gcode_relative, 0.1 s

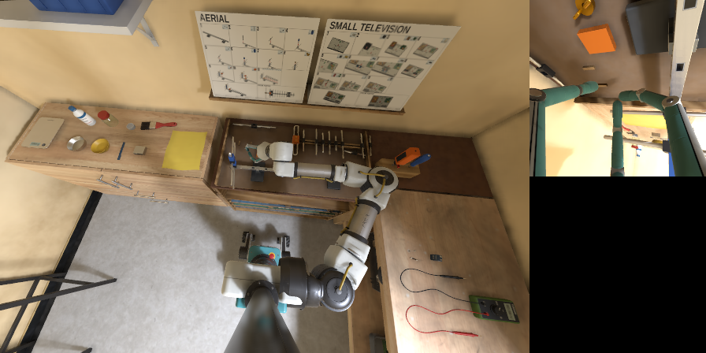R 620 130 95, 36 57 -74, -74 66 14, 25, tips 0 -40 199, 7 5 199, -8 4 199. Base. Camera 162 -1 933, 36 4 -93, 10 -99 0

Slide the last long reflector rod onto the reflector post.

G91 G1 X26.2 Y-0.6 Z-6.8 A1.4 B-0.9 C2.7 S25.4
